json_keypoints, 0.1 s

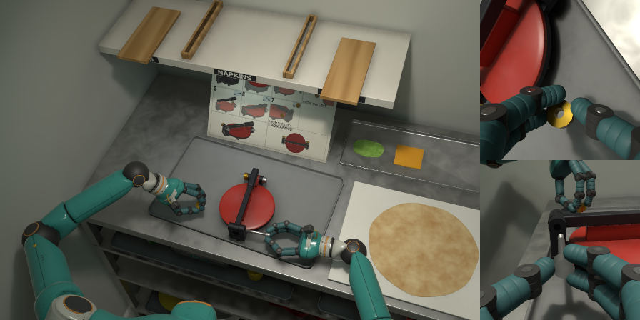R 493 -62 62, -3 99 -11, 100 3 0, 7, tips 0 -12 145, 12 11 146, -12 12 146. L 527 175 63, 25 -58 -78, -62 52 -59, 11, tips 0 18 145, 12 -4 145, -12 -17 146. Base. Camera -219 -333 1374, 56 27 -78, 34 -94 -7
{"right": {"points": [497.1, -181.2, 74.7, 480.1, -62.4, 61.8, 506.6, -61.6, 61.9], "thumb": [0.0, -12.1, 144.8], "index": [11.5, 11.0, 146.0], "middle": [-11.5, 12.1, 146.0]}, "left": {"points": [496.5, 244.5, 156.7, 517.3, 183.4, 54.4, 536.6, 167.4, 72.5], "thumb": [0.0, 17.6, 144.7], "index": [11.5, -3.6, 145.0], "middle": [-11.5, -17.3, 146.3]}, "base": [0.0, 0.0, 0.000]}

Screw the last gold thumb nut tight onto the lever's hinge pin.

{"right": {"points": [497.0, -181.2, 74.9, 483.3, -62.3, 62.0, 503.3, -61.6, 62.1], "thumb": [0.0, 1.9, 138.7], "index": [11.5, 1.3, 141.9], "middle": [-11.5, -0.6, 140.3]}, "left": {"points": [501.5, 242.8, 154.1, 519.9, 172.3, 58.3, 528.7, 159.8, 71.2], "thumb": [0.0, 14.1, 143.7], "index": [11.5, -3.7, 145.0], "middle": [-11.5, -12.1, 144.5]}}
